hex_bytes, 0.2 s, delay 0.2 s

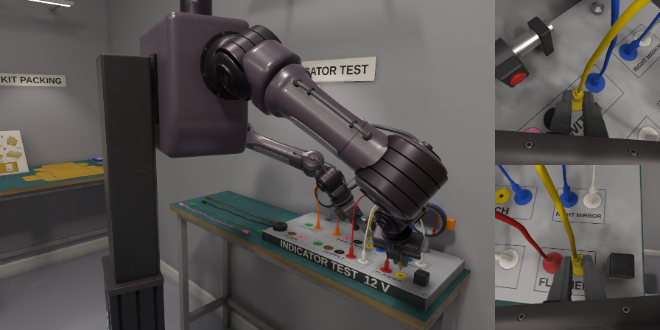R 413 432 846, 37 79 49, 79 1 -61, 12. L 387 431 1040, 61 79 -6, -7 -2 -100, 12. Base. Camera 1316, 0 21 98, 100 -1 0

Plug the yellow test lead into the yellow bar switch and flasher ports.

7FC802807800800800FFF80080080C800800800FFF800800800
